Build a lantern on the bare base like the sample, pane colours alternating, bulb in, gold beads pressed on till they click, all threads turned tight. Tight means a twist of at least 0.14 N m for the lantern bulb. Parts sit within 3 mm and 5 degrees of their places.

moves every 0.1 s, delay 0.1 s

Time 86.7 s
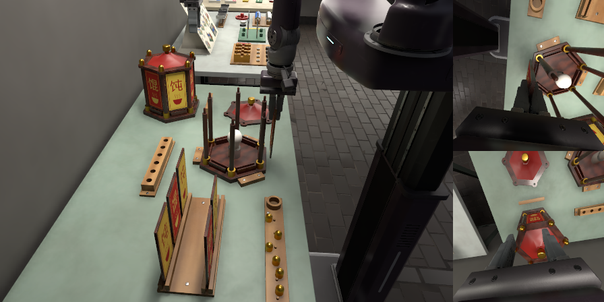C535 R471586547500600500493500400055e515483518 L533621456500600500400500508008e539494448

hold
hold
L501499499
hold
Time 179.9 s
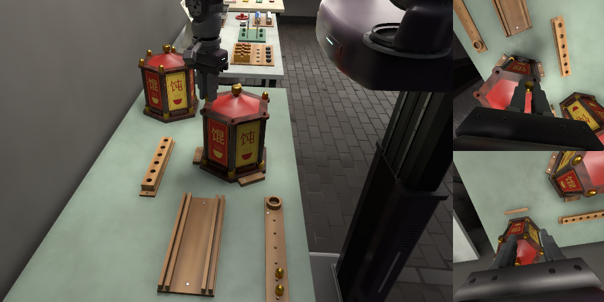C535 R479585524500600500493500400049e521474504 L487602448501600499416501554017e519486425

L498507506
hold
hold
L501499499500501500500
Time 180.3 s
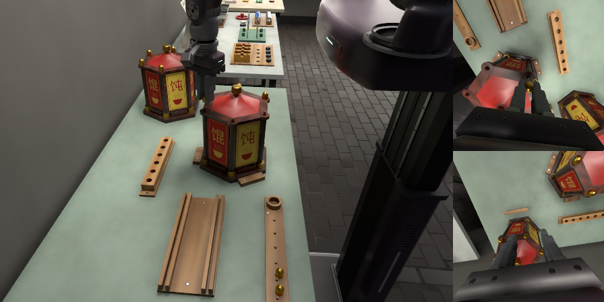C535 R479584523500600500493500400049e521474504 L486605451500600500416500554017e518490428

hold
hold
L499504497
L498508494
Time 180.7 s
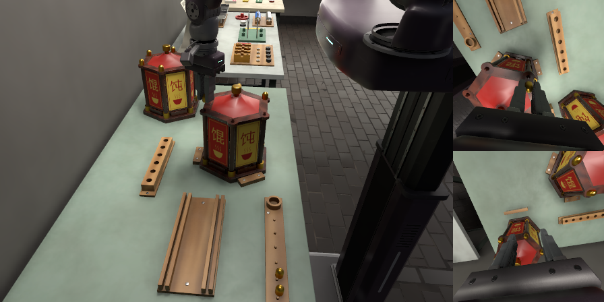C535 R479585524500600500493500400049e521474505 L486605451500600500417500555017e518490428

L499509495
L500507497
L501506499
L501506499
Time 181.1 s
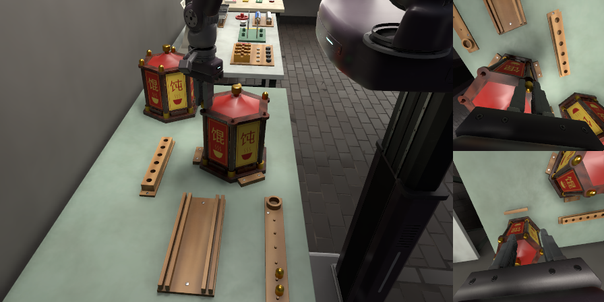C535 R479584523500600500493500400049e521474504 L485609450500600500417500555017e516493428

L501507499
L501508499
L501507499
L503509498
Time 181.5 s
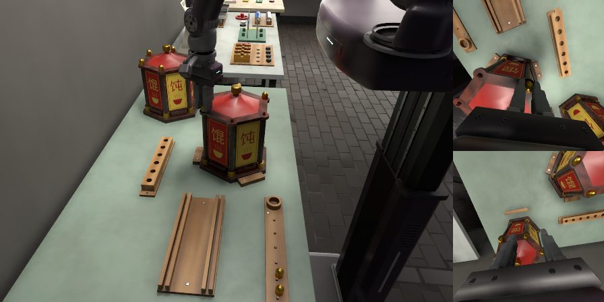C535 R479584523500600500493500400049e521474505 L485612450500600500417500555017e516495428

hold
hold
L502505498
L502501497
